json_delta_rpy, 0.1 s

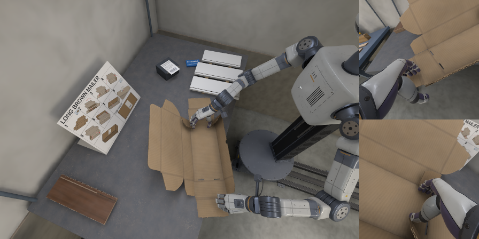R 611 -13 19, 4 26 -96, 100 -5 3, 72, tips 16 6 125, 21 91 125, 4 95 125, -12 95 121, -28 94 107. L 544 380 36, -1 -26 -97, -100 4 0, 69, tips 15 -4 124, 21 -89 125, 4 -89 125, -12 -90 122, -28 -92 108. Base. Camera 779 490 982, -4 -50 -86, -100 9 0

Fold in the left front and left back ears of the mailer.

{"right": {"grip": 0.77}, "left": {"position": {"x": 1.6, "y": -7.6, "z": 0.0}}}
